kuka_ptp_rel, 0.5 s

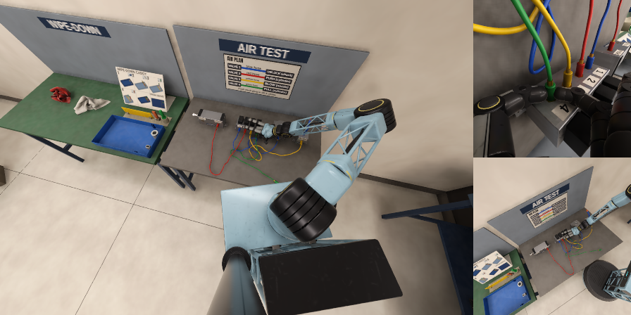R joints 56 88 40 100 59 8 -170, 716 -50 44, 46 58 -67, 29 62 73, 8, tips 0 -19 156, 30 118 163, 0 12 160, -30 126 156. Torso joints 813. Camera 1 196 1094, 45 -6 -89, -13 -99 0

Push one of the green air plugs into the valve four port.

PTP_REL {A1 2.42, A2 1.91, A3 2.37, A4 0.96, A5 -8.11, A6 -2.90, A7 5.37}
GRIP(0.0)
SET_torso({t1 3.3})
